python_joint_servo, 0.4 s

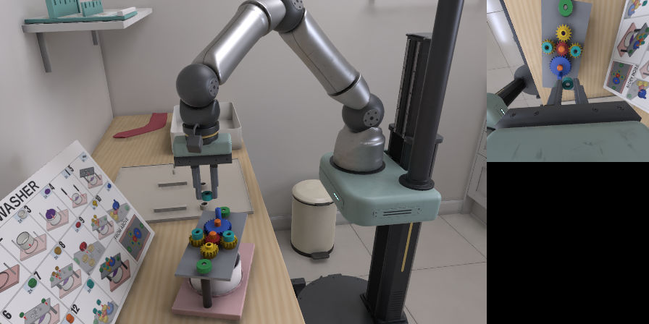R joints -4 38 47 87 -28 68 -32, 500 316 990, -1 0 -100, 100 -4 -1, 21. Torso joints 486. Base. Camera 489 995 1372, -9 -90 -42, -99 11 -3
arm.servo_j([-0.063, 0.657, 0.812, 1.526, -0.496, 1.184, -0.561])
arm.gripper.move(0.021)
torso.move(0.486)
base.move(0.000, 0.000, 0.000)

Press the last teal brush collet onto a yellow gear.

arm.servo_j([-0.270, 0.784, 0.773, 1.305, -0.542, 1.263, -0.462])
arm.gripper.move(0.000)
